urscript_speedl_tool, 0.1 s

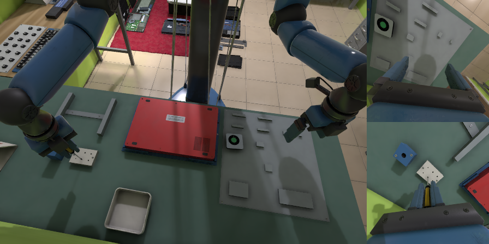R -328 543 224, 0 100 0, 71 0 70, 18. L 366 498 260, 0 100 0, 99 0 14, 94. Base. Camera 633, 1 86 52, 100 -2 0

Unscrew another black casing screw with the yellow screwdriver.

speedl(in_tool([-0.002, 0.001, -0.016, 0.00, 0.00, 0.00]), a=5) # right
rq_move(255) # right
speedl(in_tool([0.000, 0.000, 0.000, 0.00, 0.00, 0.00]), a=5) # left
rq_move(0) # left
set_base([0.000, 0.000, 0.00])
